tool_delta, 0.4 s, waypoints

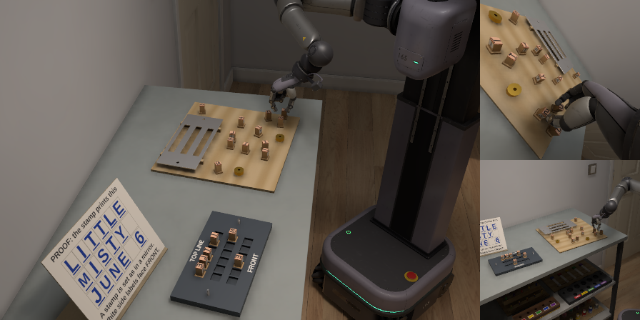R 121 865 1385, 0 100 0, -99 0 14, 12, tips 12 22 104, 13 57 105, 5 37 62, -8 34 55. Base. Camera 935, 0 61 80, 100 0 0

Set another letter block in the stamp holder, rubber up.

R500500532500500500499t500500500i500500500m500500500r500500499
